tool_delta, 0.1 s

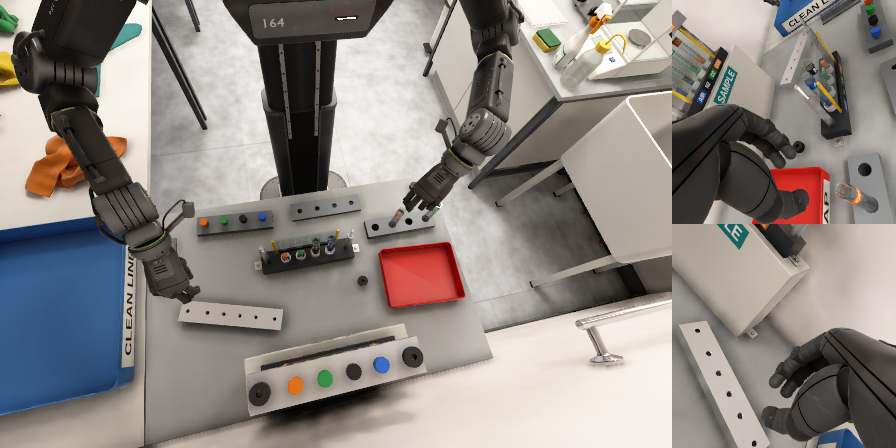R -249 637 111, 0 100 0, 37 0 -93, 16, tips 13 25 104, 20 54 105, 5 54 105, -8 34 56, -18 33 50. L 234 619 308, -1 100 -1, 74 1 67, 28, tips 12 -19 104, 20 -59 105, 5 -60 106, -9 -34 56, -18 -32 50. Base. Camera 829, 7 93 36, 100 -8 0

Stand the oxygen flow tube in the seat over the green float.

R500500500500500500501t500500500i500500500m500500500r500500500l501500499 L471565512499500501501t500500500i500501500m500500500r500500500l500500499 B500500500
